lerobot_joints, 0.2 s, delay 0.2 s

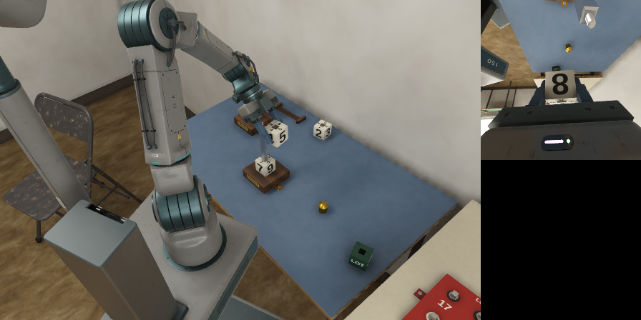R joints -38 21 -34 121 -28 59 130, 425 -65 276, -17 -59 -79, 96 -28 1, 49. Torso joints 572. Base. Camera -316 -431 985, 60 40 -69, 47 -88 -10
{"j1.pos": -38.3, "j2.pos": 20.9, "j3.pos": -33.6, "j4.pos": 121.4, "j5.pos": -28.1, "j6.pos": 59.2, "j7.pos": 130.1, "grip.pos": 45, "t1.pos": 572.4, "forward.pos": 0.0, "left.pos": 0.0, "turn_left.pos": 0.0}

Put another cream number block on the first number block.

{"j1.pos": -38.6, "j2.pos": 28.4, "j3.pos": -30.8, "j4.pos": 105.3, "j5.pos": -19.1, "j6.pos": 72.0, "j7.pos": 130.7, "grip.pos": 36, "t1.pos": 572.4, "forward.pos": 0.0, "left.pos": 0.0, "turn_left.pos": 0.0}
